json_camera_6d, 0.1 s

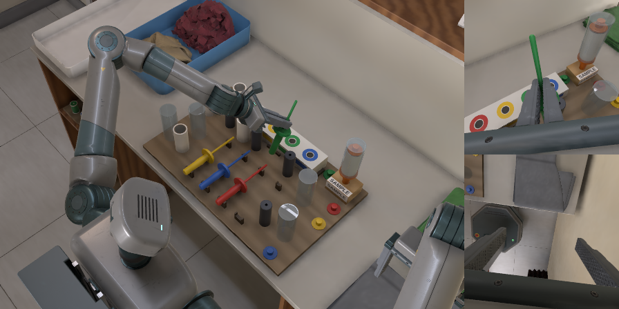R 344 273 1026, 0 60 80, 68 59 -44, 128. L 164 -97 1617, 75 21 62, 32 71 -63, 7. Base. Camera 1461, 0 -60 -80
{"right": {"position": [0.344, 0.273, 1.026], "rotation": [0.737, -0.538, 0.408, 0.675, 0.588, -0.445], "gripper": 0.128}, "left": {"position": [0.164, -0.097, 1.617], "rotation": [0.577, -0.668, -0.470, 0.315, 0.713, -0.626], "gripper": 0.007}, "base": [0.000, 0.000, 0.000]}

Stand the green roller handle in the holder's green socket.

{"right": {"position": [0.344, 0.272, 1.027], "rotation": [0.738, -0.538, 0.408, 0.675, 0.588, -0.446], "gripper": 0.128}, "left": {"position": [0.182, -0.123, 1.627], "rotation": [0.441, -0.656, -0.612, 0.265, 0.747, -0.610], "gripper": 0.000}, "base": [0.000, 0.000, 0.000]}
